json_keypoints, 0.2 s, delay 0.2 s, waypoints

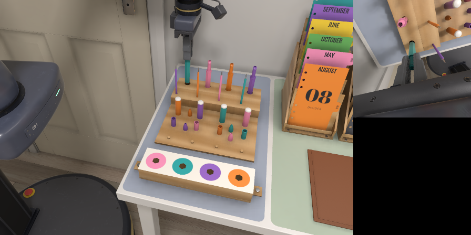R 493 257 127, 0 0 -100, -16 -99 0, 9. Base. Camera 535 -436 537, -8 72 -69, 100 10 -2
{"arm": {"points": [493.6, 257.8, 247.3, 495.6, 271.7, 127.3, 490.9, 243.1, 127.4]}, "base": [0.0, 0.0, 0.000]}

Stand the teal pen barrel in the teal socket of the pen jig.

{"arm": {"points": [496.1, 217.7, 317.3, 499.2, 231.3, 197.3, 494.9, 203.8, 197.3]}, "base": [-0.9, -0.4, 0.000]}
